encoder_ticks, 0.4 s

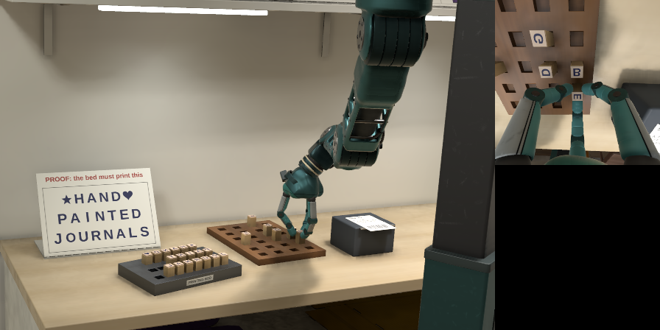R joints 52 39 49 40 -86 91, 445 -359 45, 0 0 -100, -83 -56 0, 17, tips 0 -17 152, 15 9 152, -14 8 152. Torso joints 751. Base. Camera -545 1348 649, 55 -81 -22, -82 -57 5
2645,2490,2604,2505,1074,3086,17,0,-17,152,15,9,152,-14,8,152,751,0,0,2048

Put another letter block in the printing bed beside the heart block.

2642,2482,2697,2505,1000,3129,3,0,-13,150,7,4,148,-8,5,148,751,0,0,2048
